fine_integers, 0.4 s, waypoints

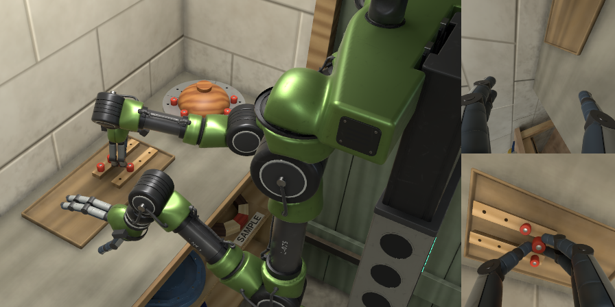R 662 1 82, 0 0 -100, -44 90 0, 14, tips 0 -17 145, 12 14 146, -12 14 146. L 510 307 179, 87 18 -46, -45 -9 -89, 126, tips 0 75 145, 12 -74 147, -12 -74 147. Base. Camera -177 935 1180, 35 -67 -65, -86 -50 4
66207,109,8189,-7079,30567,9,1383,0,-1712,14486,1151,1365,14638,-1152,1396,14624,50984,30727,17934,-16718,13661,-8293,12610,0,7517,14544,1152,-7405,14655,-1151,-7405,14655,0,0,0

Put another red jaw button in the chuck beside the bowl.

67968,-14714,12680,-1743,31400,-56,55,0,-1101,14277,1152,897,14460,-1152,916,14468,50998,30668,17939,-16727,13665,-8291,12610,0,7519,14542,1151,-7410,14652,-1151,-7410,14652,4,-1,2
